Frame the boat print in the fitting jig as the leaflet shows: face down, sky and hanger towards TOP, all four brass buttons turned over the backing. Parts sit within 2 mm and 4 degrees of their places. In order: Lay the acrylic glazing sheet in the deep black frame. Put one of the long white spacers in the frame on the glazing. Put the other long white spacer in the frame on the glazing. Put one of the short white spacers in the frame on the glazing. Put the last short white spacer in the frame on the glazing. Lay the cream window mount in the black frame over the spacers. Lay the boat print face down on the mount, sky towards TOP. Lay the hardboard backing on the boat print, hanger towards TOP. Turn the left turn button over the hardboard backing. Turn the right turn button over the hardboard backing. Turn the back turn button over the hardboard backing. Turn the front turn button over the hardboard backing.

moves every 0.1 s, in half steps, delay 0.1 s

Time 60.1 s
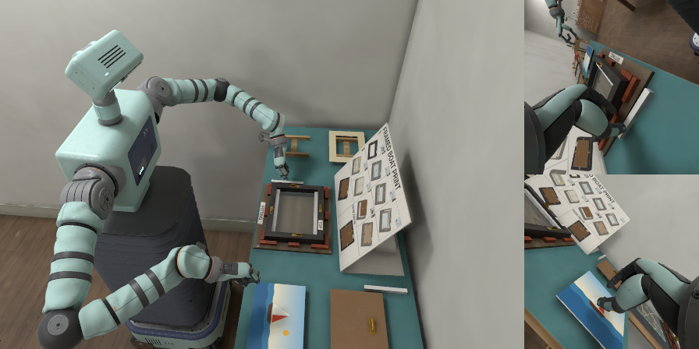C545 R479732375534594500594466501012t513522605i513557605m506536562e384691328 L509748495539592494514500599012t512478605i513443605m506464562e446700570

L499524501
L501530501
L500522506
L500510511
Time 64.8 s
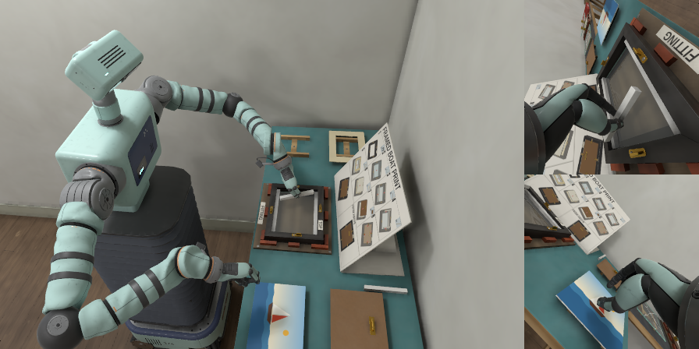C545 R479732374534594500594466501012t513522605i513557605m506536562e384691328 L517747468537592510474500596001t512471604i513452605m506462553e459704549

L499516501499506499500
L497508503499512499500
L497502503500518500500
L497500503500520500500
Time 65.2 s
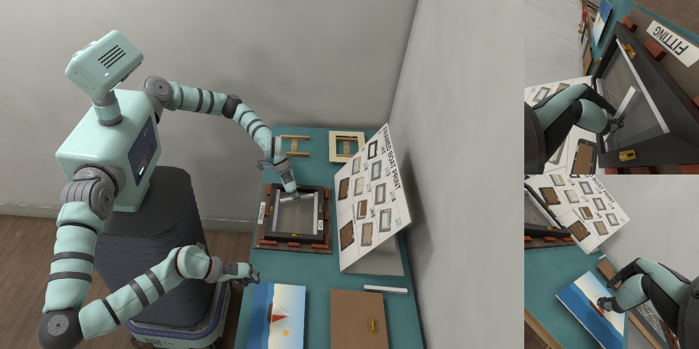C545 R479732374534594500594466501012t513522605i513557605m506536562e384691328 L517751468539592508480500598001t512471604i513452605m506462553e458706549

L499500504500520500500
L499500504500520500500
L499500501500520500500
L499500501500520500500
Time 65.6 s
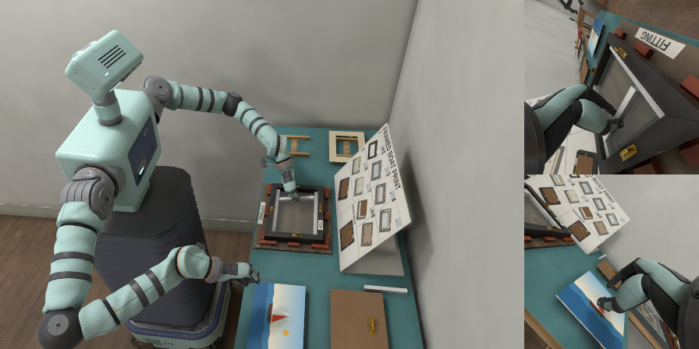C545 R479732374534594500594466501012t513522605i513557605m506536562e384691328 L517751468540592502495500600001t512471604i513452605m506462553e458704549

L497500503499518501500
L497500503500514500500
L499500501500508500500
L499500501
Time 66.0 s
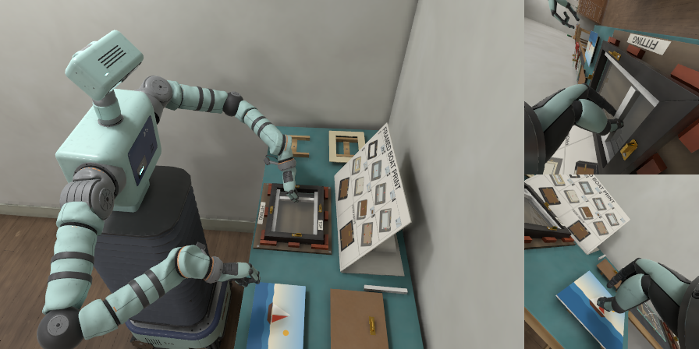C545 R479732374534594500594466501012t513522605i513557605m506536562e384691328 L517752468539592497507500600001t512471604i513452605m506462553e459704549

hold
hold
Lt502489497i502510497
Lt501496499i501504499
Lt500501500i500499500
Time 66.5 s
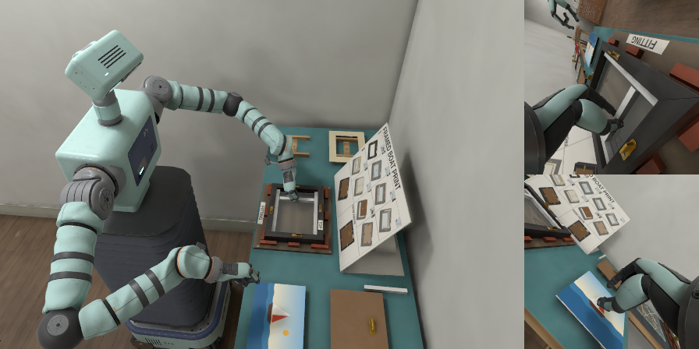C545 R479732374534594500594466501012t513522605i513557605m506536562e384691328 L517752468539592497508500600001t513471604i513451606m506462553e459704549

Lt500502500
Lt500502500i500499500
Lt500502500i500498500
Lt500505500i499494500m500500501
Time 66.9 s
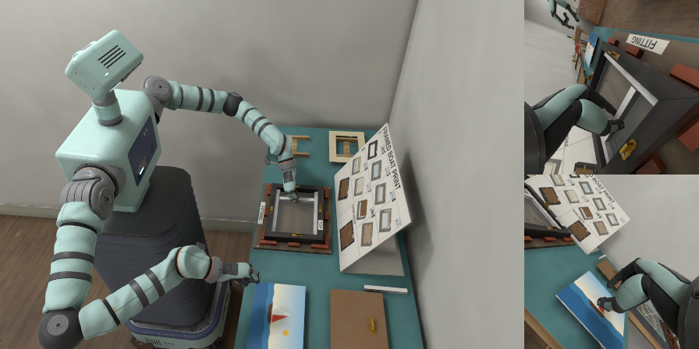C545 R479732374534594500594466501012t513522605i513557605m506536562e384691328 L517752468539592497508500600005t513473605i513450606m506462552e459704549

Lt500505500m500500502
Lm500501506
Lm500501504
Lm499501506
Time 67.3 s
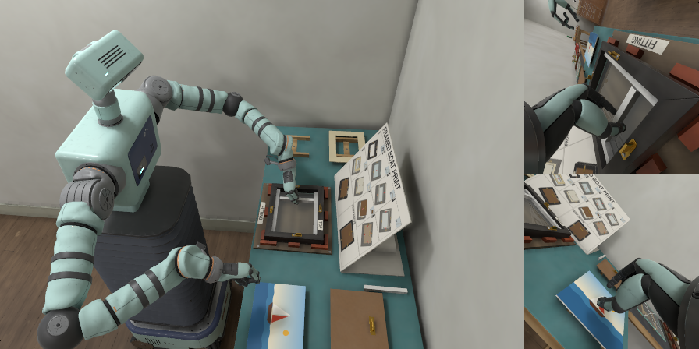C545 R479732374534594500594466501012t513522605i513557605m506536562e384691328 L517752468539592497508500600012t512478605i513444606m506463555e459704549

hold
Lm500500504
L499490501m500500502
L497484500500502500500m500500502
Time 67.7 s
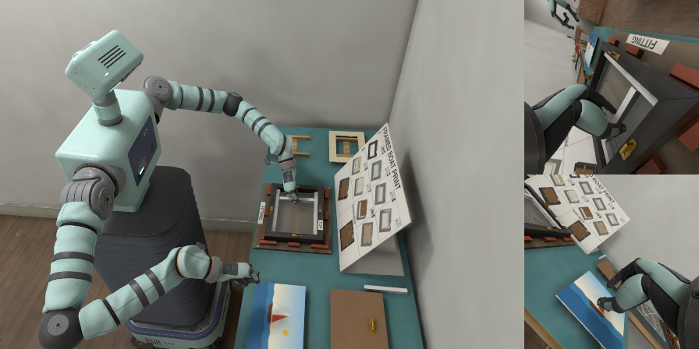C545 R479732374534594500594466501012t513522605i513557605m506536562e384691328 L517752468539592497508500600012t512478605i512443606m505464560e459704549

L496480493
L496480482500502500500
L493488467500504500500
L493498459500506500500
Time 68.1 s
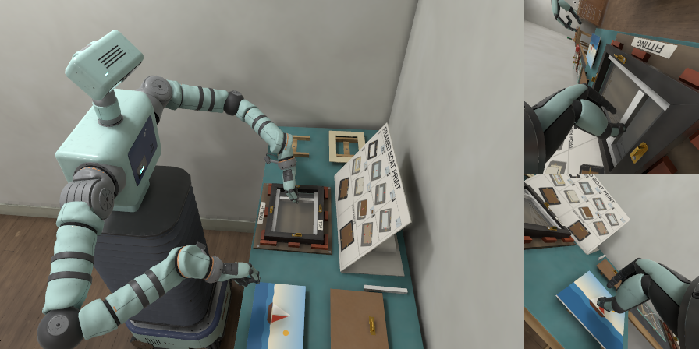C545 R479732375534594500594466501012t513522605i513557605m506536562e384691328 L516749466539592497509500600012t512478605i512443606m505464562e460702548

L495508472
L496516493
L498512516
L502504531
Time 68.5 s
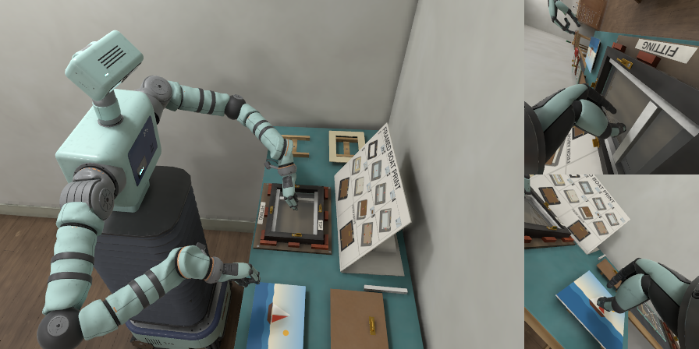C545 R479732374534594500594466501012t513522605i513557605m506536562e384691328 L516751459539592496512500599012t512478605i512443606m505464562e461704543

L502498537
L502498537
L501498530
L500496520
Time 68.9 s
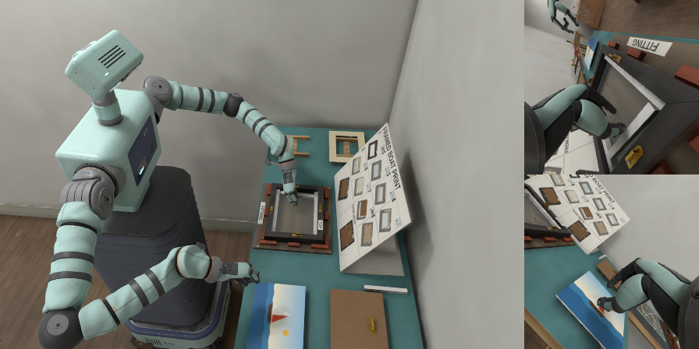C545 R479732375534594500594466501012t513522605i513557605m506536562e384691328 L516752467539592495512500599012t512478605i512443606m505464562e459704548

L501496513
hold
L499496501t500501500
L497492497
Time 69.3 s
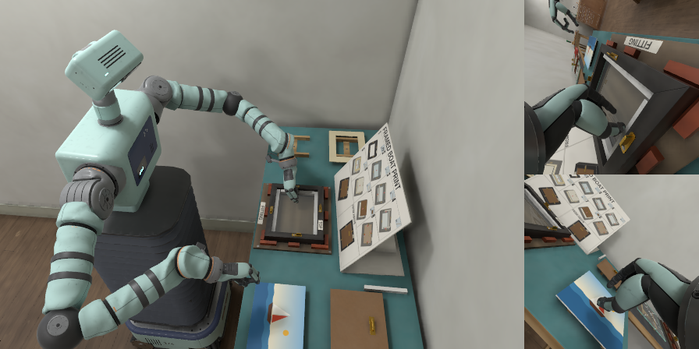C545 R479732374534594500594466501012t513522605i513557605m506536562e384691328 L517752469539592495512500599011t513477604i512443606m505464562e459703550

L494482494
L489472491
L475466494
L459464498
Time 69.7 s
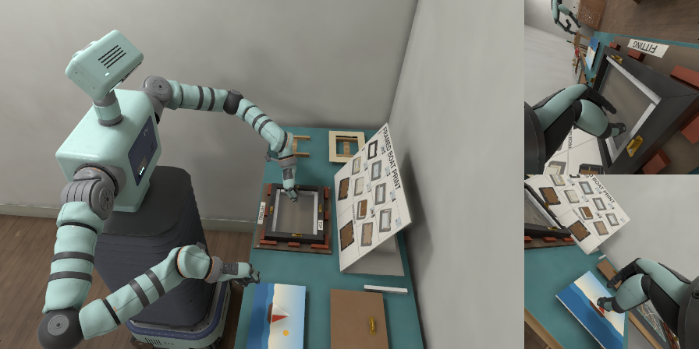C545 R479732375534594500594466501012t513522605i513557605m506536562e384691328 L516749468539592496512500599012t513478604i512443606m505464562e459702550

L446462499
L439460501
L435460502
L438464502
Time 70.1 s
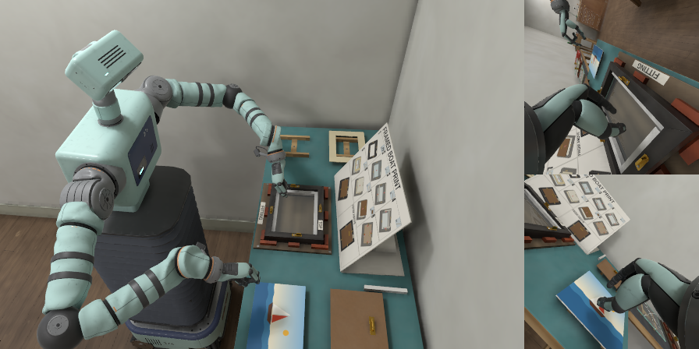C545 R479732374534594500594466501012t513522605i513557605m506536562e384691328 L505741467539592496511500599012t513478604i512443606m505464562e458698556

L452472502
L467480501
L483488500
L493492501
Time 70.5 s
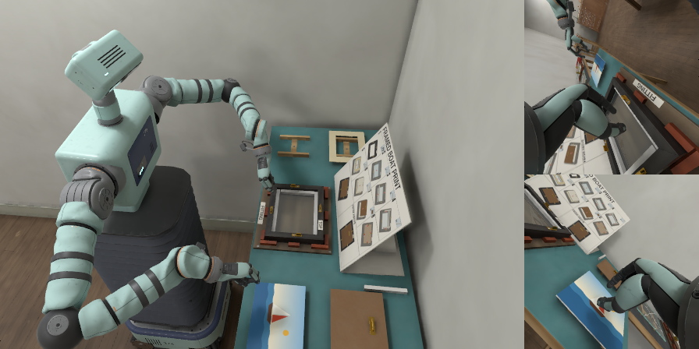C545 R479732374534594500594466501012t513522605i513557605m506536562e384691328 L495735467539592496512500599012t513478604i512443606m505464562e456695560

Le499506499
hold
hold
hold
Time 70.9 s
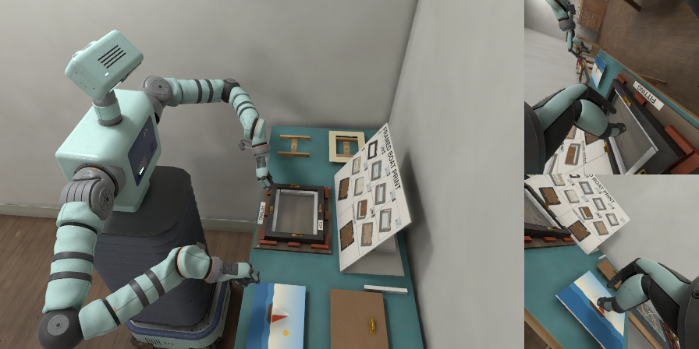C545 R479732374534594500594466501012t513522605i513557605m506536562e384691328 L494734467539592496512500599012t513478604i512443606m505464562e456696560

B503499500
B512495500
B525489500
B538484501
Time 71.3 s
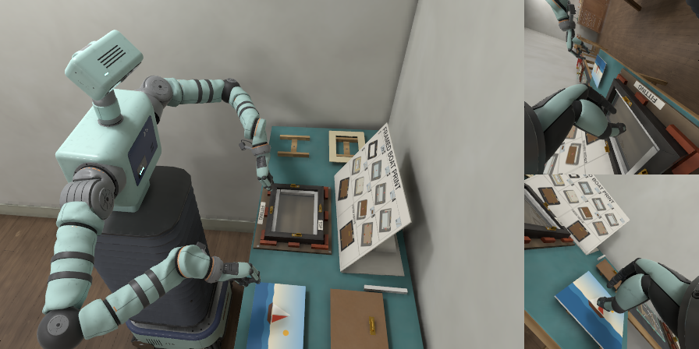C545 R480731374534594500594466502012t513522605i513557605m506536562e386691327 L495733467539592495512500599012t513478604i512443606m505464562e458696559

B547480501
L510504493 B552478501
B554477501
B551478501
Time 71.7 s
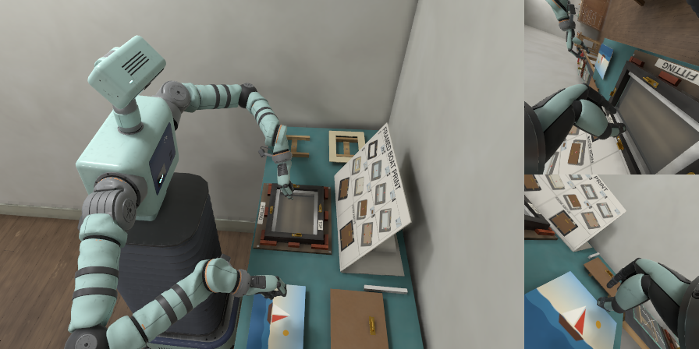C545 R500732363534594500594466502012t513522605i513557605m506536562e405691316 L515734456539592496511500599012t513478604i512443606m505464562e476696548

B544481501
B535485500
B523490500
B510496500
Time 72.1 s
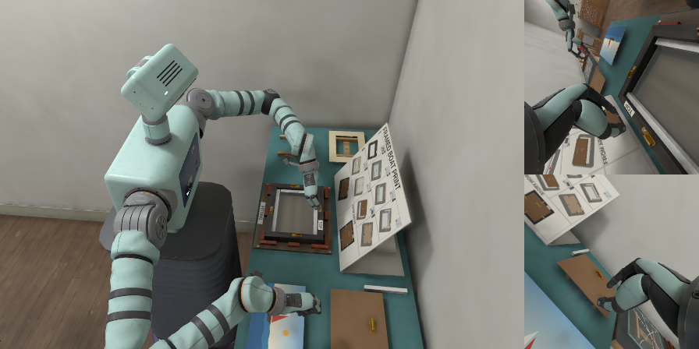C545 R519732352534594501594466502012t513522605i513557605m506536562e424690305 L534735445538592496511500599012t513478604i512443606m505464562e494696538

hold
hold
hold
hold
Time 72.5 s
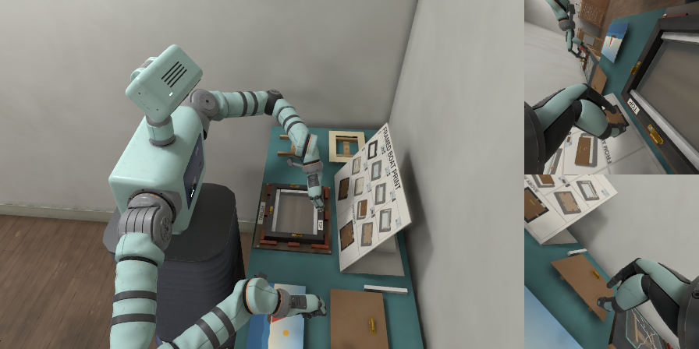C545 R520731352534594500594466502012t513522605i513557605m506536562e426690304 L535734445539592496511500599012t513478604i512443606m505464562e497696537

R506502497500500500500
hold
hold
R494494503
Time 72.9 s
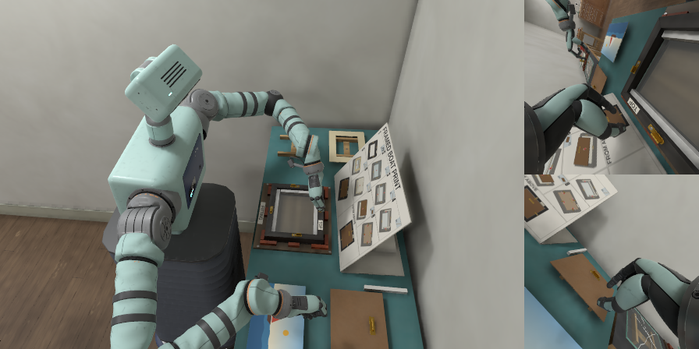C545 R521732351534594500594466502012t513522605i513557605m506536562e426691304 L536734444539592496511500599012t513478604i512443606m505464562e497696537

hold
R500498503t500499500
R514502509496492501500 L503492509499492501500
R529506516493480504500 L507484518496480504500
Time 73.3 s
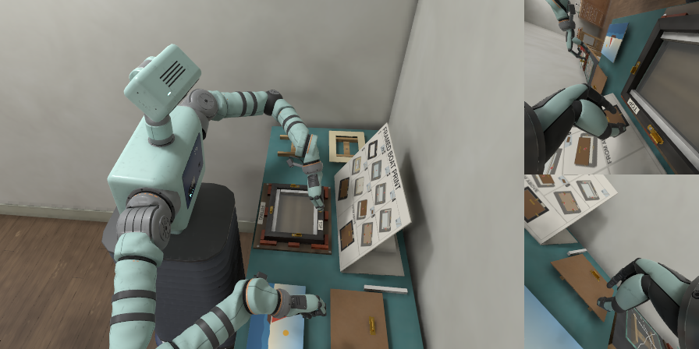C545 R521732351534594500594466502012t513522605i513557605m506536562e426691304 L535734444539592496511500599012t513478604i512443606m505464562e497696537

R549510528489466506500 L511476531493468507500
R567514538484456507500 L514470543489456508500
R574516542482450507500 L516468548487450510500
R576516543482448507500 L516466548487450510500
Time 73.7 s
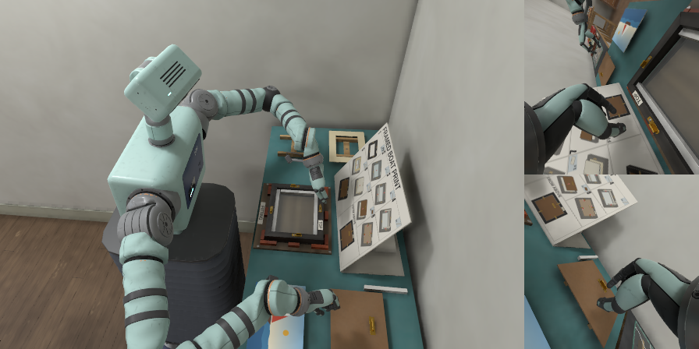C545 R532735357530595500592471527013t513521605i513557605m506536562e439691306 L538730450535594499487505599012t513478604i512443606m505464562e494693542

R577518542482448504500 L516466548487452507500
R576518541480450503500 L516466548486452505500
R573516541480450500500 L516464548484450504500
R573514541480448497500e583514559 L516464548486450503500
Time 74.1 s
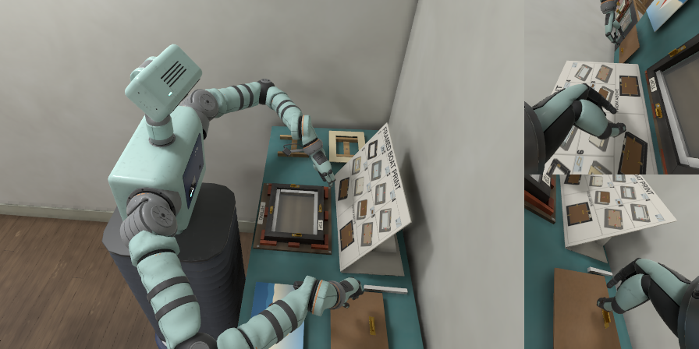C545 R549740366527596497575481563013t513521605i513557605m506536562e460688313 L542723461529596502451513586012t513478604i512443606m505464562e489690548

R572516539480448494500 L516466548484450501500
R572516539480448494500 L515466547486450500500
R569516539480450491500 L516466548486450500500
R566516539482450490500 L516464548485450496500
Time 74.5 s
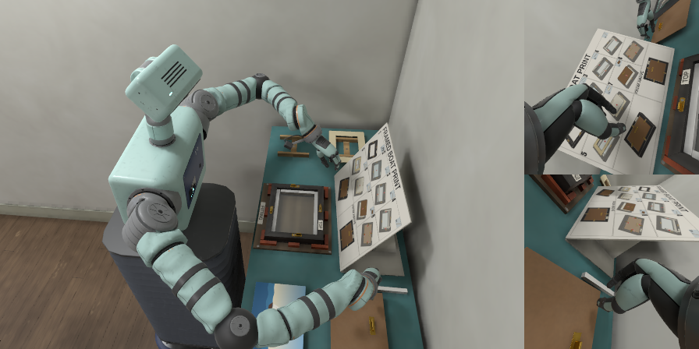C545 R566744374531595494544491589013t513521605i513557605m506536562e477692328 L546716472527596501423521560012t513478604i512443606m505464562e485687553

R551512529486460491500 L515464550486452494500
R531508520490474493500 L513466548486452494500
R515504510494486497500 L514464545487450493500
R506500503497494497500 L512464544487452493500
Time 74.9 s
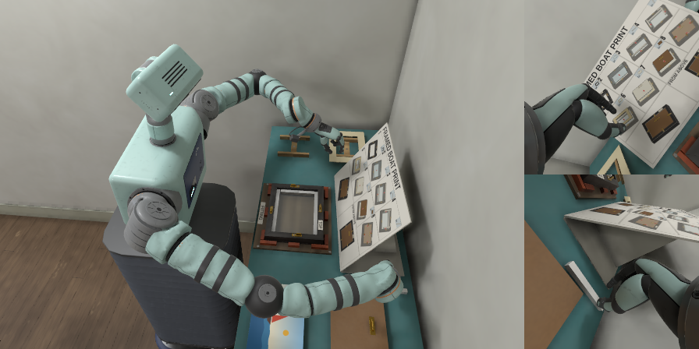C545 R578748381538592495515499599013t513521605i513557605m506536562e490695347 L550709483530596500407529524012t513478604i512443606m505464562e483684555

L511472534490462493500
L508480523494474494500
L503488511497486497500
L500494506499494499500
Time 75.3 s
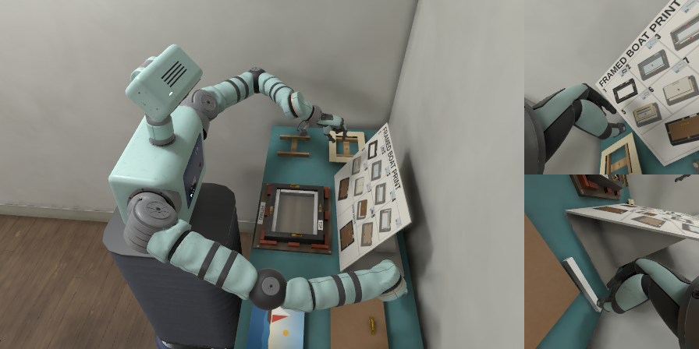C545 R579748382539592495512500599013t513521605i513557605m506536562e491695350 L553703491534594502406534495012t513478604i512443606m505464562e483683555

hold
hold
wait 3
R496496499 L497496497
hold
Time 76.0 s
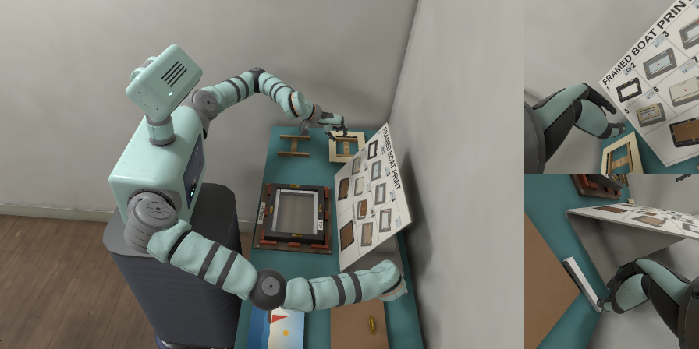C545 R579748381539592495512500599013t513521605i513557605m506536562e491695350 L553703492534594502406534492012t513478604i512443606m505464562e483682555

hold
R496508499
R494520497
R494528497
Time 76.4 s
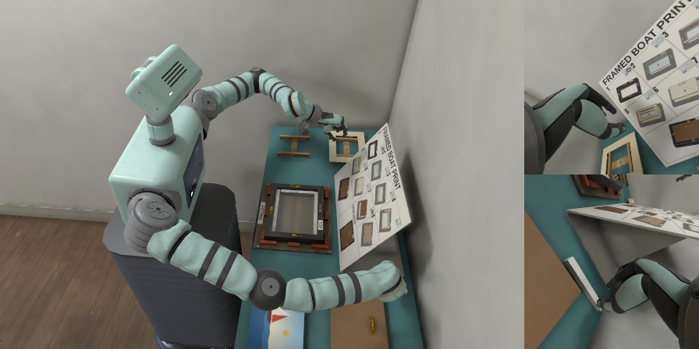C545 R579749381539592495512500599013t513521605i513557605m506536562e491695350 L553702492534594502406534492012t513478604i512443606m505464562e483682555

R497532497499500501500
R497526500
R497512500
R496502499
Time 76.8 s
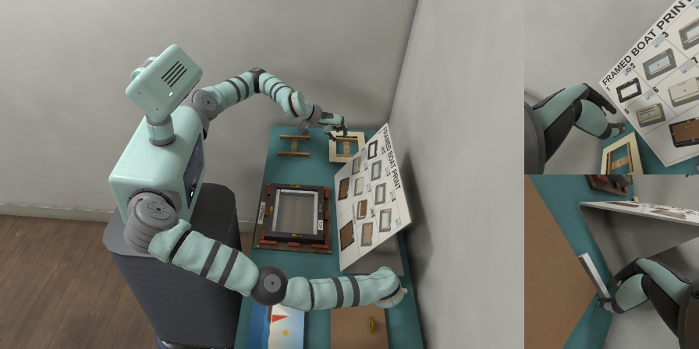C545 R579756381538592495512500599013t513521605i513557605m506536562e491698354 L553702492534594502406534492012t513478604i512443606m505464562e483682555

hold
hold
hold
Rt500506500i500495500
hold
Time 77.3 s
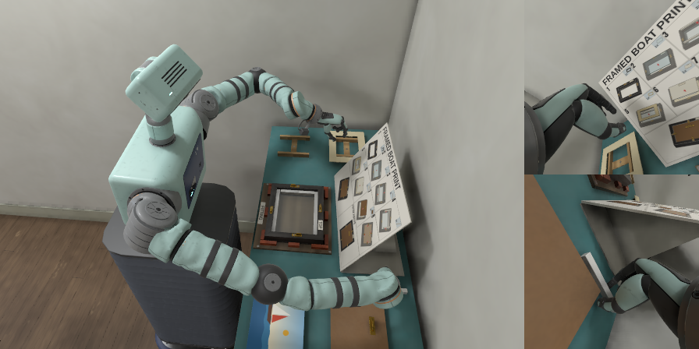C545 R579757381538592495512501599013t513521605i513557605m506536562e491698355 L553702492534594502406534492012t513478604i512443606m505464562e483682555

Rt500506500i500495500
Rt500506500i501494500
Rt500505500i501495500
Rt500506500i501494500
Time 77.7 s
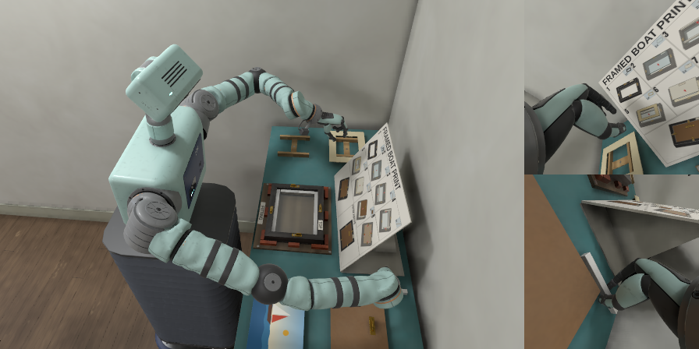C545 R579757381538592495512501599004t513528605i513551606m506536562e491698355 L553702492534594502406534492012t513478604i512443606m505464562e483682555

Rt500505498i500495498
Rt501510496i501490496m500500498
Rt501514494i502486494m500500497
hold
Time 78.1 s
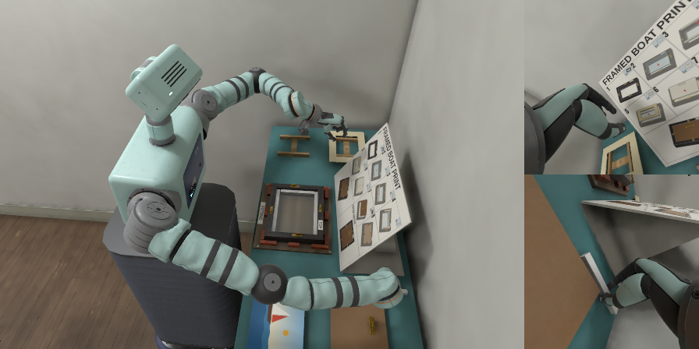C545 R579757381538592495512501599001t513529605i513549606m506537562e491698355 L553702492534594502406534492012t513478604i512443606m505464562e483682555

R494492500t501515495m500500497
R494480500i502486495m500500497
R493462498
R486442497
